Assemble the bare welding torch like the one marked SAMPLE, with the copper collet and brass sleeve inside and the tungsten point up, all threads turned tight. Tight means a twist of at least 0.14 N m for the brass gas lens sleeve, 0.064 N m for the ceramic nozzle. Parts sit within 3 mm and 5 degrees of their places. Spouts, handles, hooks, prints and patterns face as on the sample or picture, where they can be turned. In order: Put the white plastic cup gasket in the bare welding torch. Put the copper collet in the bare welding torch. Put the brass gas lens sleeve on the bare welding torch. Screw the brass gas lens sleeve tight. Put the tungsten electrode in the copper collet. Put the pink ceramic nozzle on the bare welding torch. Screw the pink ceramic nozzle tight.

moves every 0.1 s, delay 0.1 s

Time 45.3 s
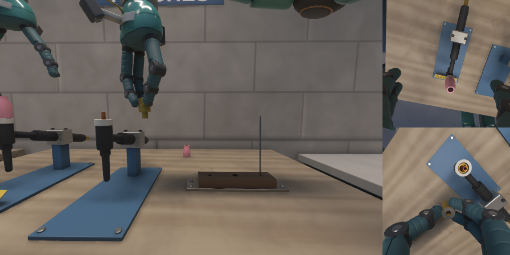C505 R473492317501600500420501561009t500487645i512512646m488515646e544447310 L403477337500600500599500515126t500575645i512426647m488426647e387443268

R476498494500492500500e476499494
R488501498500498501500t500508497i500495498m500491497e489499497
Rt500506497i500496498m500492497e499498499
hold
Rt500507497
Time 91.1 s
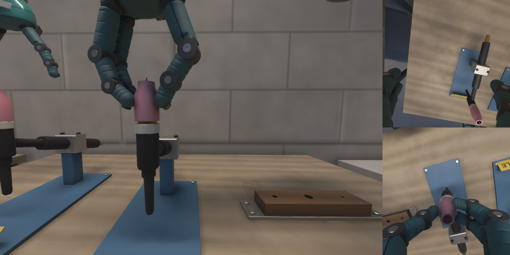C505 R488496293499600500402499522017t500482645i512516645m488517646e560445311 L403477337500600500599500515126t500575645i512426647m488426647e387443269

R500502501
hold
R500502501500502500500t500512496i500492498m500491497
R500502501500515500500t500513495m500490497
R500502500500530501500t500514495i500491497
R499502500500544501500e502489496
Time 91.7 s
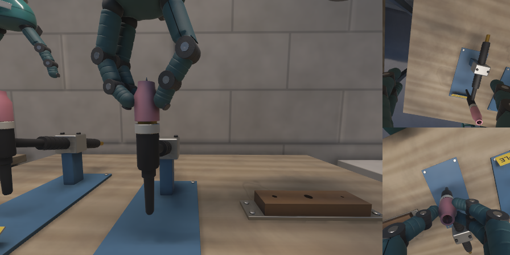C505 R488496292499600500410499543017t500482645i512516646m488517646e560444310 L403477337500600500599500515126t500575645i512426647m488426647e387443269

R499502500500554500500
R499502500500559500500e500485494
R499502500500559501500
R499502500500559501500e502484493
R499502500500559501500
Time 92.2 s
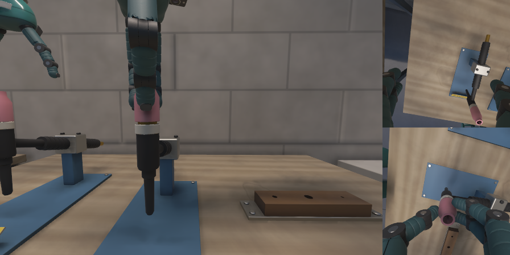C505 R487496292499600500493500600017t500483645i512516645m488517646e561436307 L403477337500600500599500515126t500575645i512426647m488426647e387443269

R499502500500560501500
R499502501500560501500e499485492
R499502501500559501500
R499502500500559501500
R499502501500559501500e499485491
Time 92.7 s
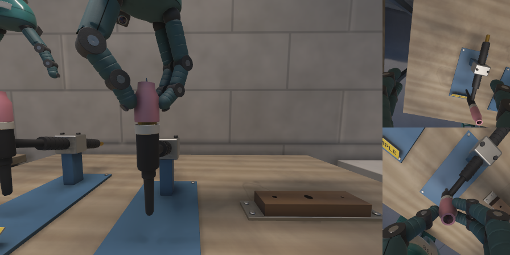C505 R487496293499600501586500551017t500483645i512517646m488518646e561428303 L403477337500600500599500515126t500575645i512426647m488426647e387443269

R500502501499560501500
R500502500500559501500e498483489
R500502500500560501500
R500502500500559501500e497483487
R500502500499559501500
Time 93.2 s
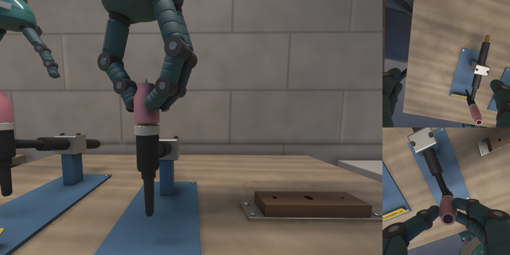C505 R487497293499600501589501455017t500483645i512517646m488518646e560421298 L403477337500600500599500515126t500575645i512426647m488426647e387443269

R500502500500559501500
R500502499500559501500e494481484
R499502499500559501500
R499502499500560501500
R499502499500559501500e495491490
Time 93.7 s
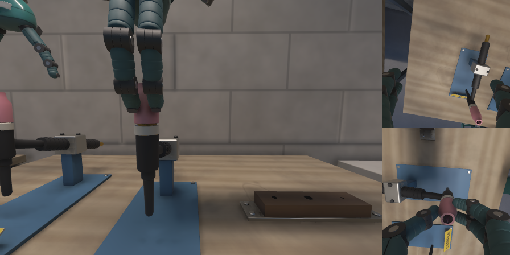C505 R487497293499600500500500400017t500483645i512517646m488517646e558412290 L403477337500600500599500515126t500575645i512426647m488426647e387443269

R499502499500556501500e499499498
R499501499500548501500e502506506
R499502500500539501500t500511496i500492498m500492497e503510510
R499502500500523500500t500504498i500497499m500497499e502510510
Rt500499500i500501500m500501500
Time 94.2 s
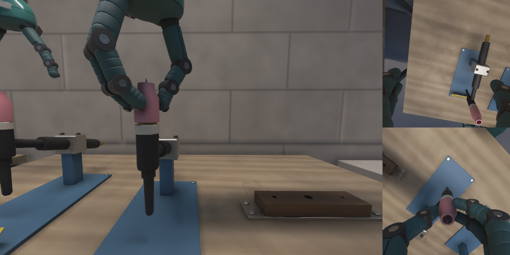C505 R488496293499600501422500437018t500482645i512516645m488517646e558412291 L403477337500600500599501515126t500575645i512426647m488426647e387443269

R498501501499498499500t500498500i500502500m500502500e500508507
R498500501499493499500t500497500i500504500m500503500e501510509
R499500501500483500500t500497500i500504500m500505500
R499500501500471500500t500496500i500505501
R500500500500459500500i500504501m500504500
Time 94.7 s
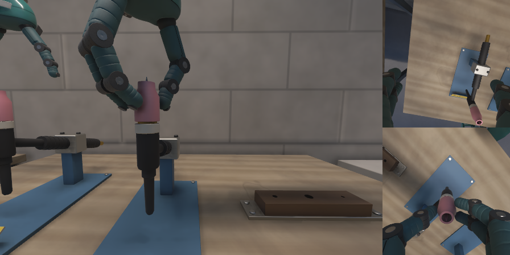C505 R487496293500600500435500424026t500478645i512520646m488521646e559416294 L403477337500600500599500515126t500575645i512426647m488426647e387443269

R499500500500450500500
R499500500500445499500
R499500500499445499500
R499500500499444499500e501514510
R499500500500444499500
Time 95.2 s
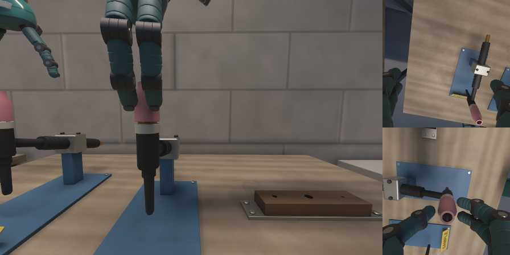C505 R487496293500600500536500407031t500475645i512523646m488524646e560426301 L403477337500600500599500515126t500575645i512426647m488426647e387443269

R499500499500444500500
R500501499499445500500
R500501500500444499500e500513507
R500500499500444499500
R500500499500444499500
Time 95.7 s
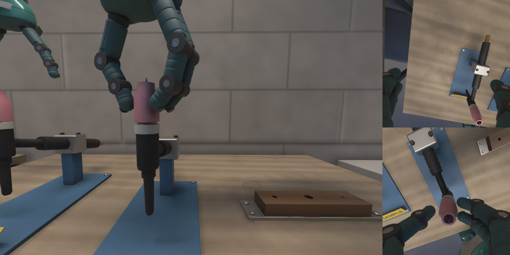C505 R487496293500600500597500475031t500475645i512523646m488524646e560432305 L403477337500600500599501515126t500575645i512426647m488426647e387443269

R500500499499444499500
R500501499499444499500e498511505
R500500499500444500500e500505502
R500500499500444500500
R501500500499444499500e499512505
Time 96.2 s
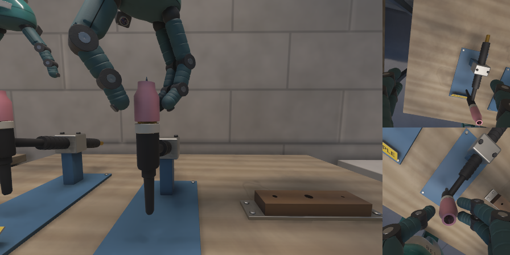C505 R487496292500600500569500572031t500475645i512524646m488524646e560438308 L403477337500600500599500515126t500575645i512426647m488426647e387443269

R501501500499444499500
R501500500500444499500
R501500500500444499500e499511504
R501500500499443499500
R501500500499444499500
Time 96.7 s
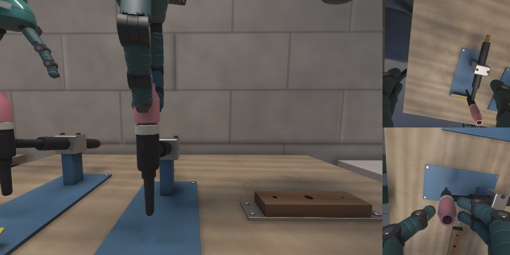C505 R487496292500600500471500596031t500475645i512524646m488524646e559446311 L403477337500600500599500515126t500575645i512426647m488426647e387444269

R501501501499445500500
R500500501500444500500e499511503
R500500500500445499500t500503500i500497500m500498500
R500500500500452499500t500505500i500490500m500490500
R500500501500462499500t500505500i500495500
